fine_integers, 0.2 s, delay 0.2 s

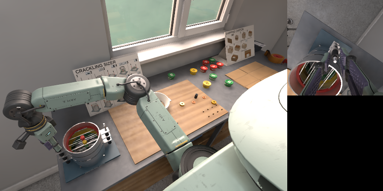R 613 387 174, 0 0 -100, 84 54 0, 25. Base. Camera 180 211 736, 64 -35 -69, -48 -88 0
61268,38729,17391,-15011,-27580,-26,2494,0,0,0

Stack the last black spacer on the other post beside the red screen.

61400,36016,22289,-15435,-27336,-46,2496,-2,-4,-1
